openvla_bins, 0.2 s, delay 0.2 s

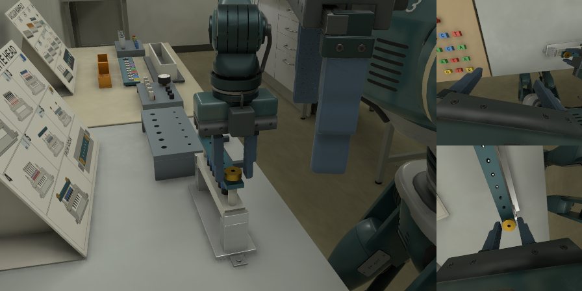R 23 37 611, 0 89 46, 98 -10 19, 34. L 72 -22 300, 0 89 46, 7 -45 89, 110. Base. Camera 458, 0 -89 -46

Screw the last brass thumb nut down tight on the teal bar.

128 128 128 128 53 89 80 128 128 128 128 128 128 255 128 128 128
